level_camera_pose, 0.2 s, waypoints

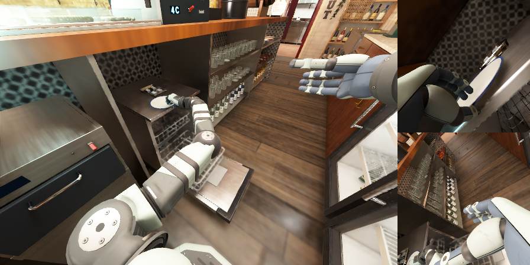R 203 85 273, -64 19 75, 74 42 52, 81, tips 13 -10 103, 18 89 104, 3 90 105, -11 90 102. L -166 400 693, -52 76 38, 63 65 -43, 18, tips 13 -24 104, 20 -54 105, 5 -54 105, -9 -34 55. Camera 1141, 0 67 74, 100 0 0
R551521318436519575574542552081t500500500i500500500m500500500r500500500 L458600423448576538563565457018t500500500i500500500m500500500r500500500

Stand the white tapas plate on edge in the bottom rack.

R551521318436518575574542552081 L458600424448576538563565457018i500501500m500501500
